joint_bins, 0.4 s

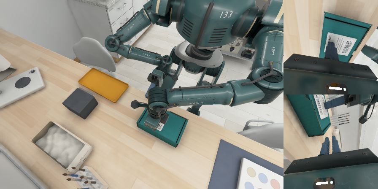R joints 57 38 -108 134 -32 -100 10, 414 -113 84, 98 1 -20, 20 0 98, 10. L joints 90 5 -98 66 93 -83 -29, 520 -17 72, 0 0 -100, -100 1 0, 0. Torso joints 396. Base. Camera 730 66 646, -45 -31 -83, -50 86 -5

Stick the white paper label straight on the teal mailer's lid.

145 175 124 135 132 168 143 61 128 128 128 128 128 128 128 0 129 128 128 128
